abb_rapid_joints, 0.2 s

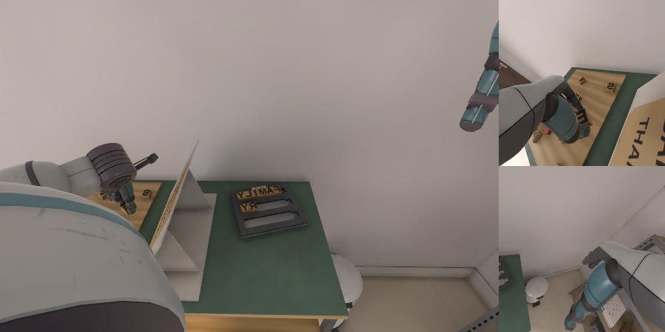R joints 118 20 -64 111 70 -113 81, 597 76 1374, 0 0 -100, 100 0 0, 119, tips 21 -14 152, 30 130 154, 6 130 155. L joints -47 43 60 135 32 -100 101, 196 702 958, 3 0 -100, 22 -97 1, 17, tips 21 -32 153, 23 -87 154, 9 -54 81. Torso joints 509. Base. Camera 154 66 1494, 53 60 -60, 75 -66 0
T_ROB_R: MoveAbsJ [118.4,20.2,-64.0,111.2,69.9,-112.8,80.9], vmax, fine, tool0;
T_ROB_R: g_MoveTo 119.0;
T_ROB_R: Set_thumb [21.3,-13.6,151.9];
T_ROB_R: Set_index [29.9,129.6,153.6];
T_ROB_R: Set_middle [5.7,130.3,154.5];
T_ROB_L: MoveAbsJ [-47.4,42.8,60.3,134.5,32.4,-99.7,100.6], vmax, fine, tool0;
T_ROB_L: g_MoveTo 17.3;
T_ROB_L: Set_thumb [21.0,-32.5,152.8];
T_ROB_L: Set_index [22.6,-86.5,154.3];
T_ROB_L: Set_middle [8.8,-53.9,81.4];
Set_torso [509.1];
Set_base [0.0,0.0,0.0];

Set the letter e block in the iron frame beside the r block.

T_ROB_R: MoveAbsJ [118.2,20.2,-64.0,111.3,69.9,-112.8,80.9], vmax, fine, tool0;
T_ROB_R: Set_thumb [21.2,-13.5,151.9];
T_ROB_R: Set_middle [5.7,130.2,154.5];
T_ROB_L: MoveAbsJ [-44.0,48.3,63.9,131.4,37.8,-99.8,97.3], vmax, fine, tool0;
T_ROB_L: g_MoveTo 2.9;
T_ROB_L: Set_thumb [23.0,-50.5,147.8];
T_ROB_L: Set_index [24.6,-67.5,149.3];
T_ROB_L: Set_middle [8.8,-54.9,79.8];
Set_base [0.0,0.1,0.0];
